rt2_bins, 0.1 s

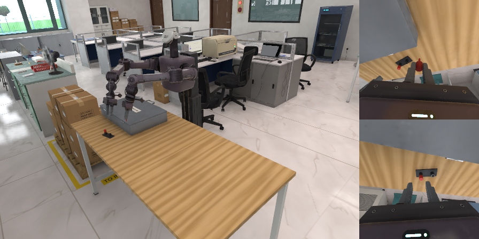R 660 -88 951, 32 9 -94, -28 96 0, 32. L 614 105 972, 31 -15 -94, 42 91 -1, 16. Base. Camera 1251 1528 1674, -56 -70 -44, -77 64 -5

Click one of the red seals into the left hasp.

0 137 132 122 127 127 130 182 119 131 128 128 128 128 255 128 128 128
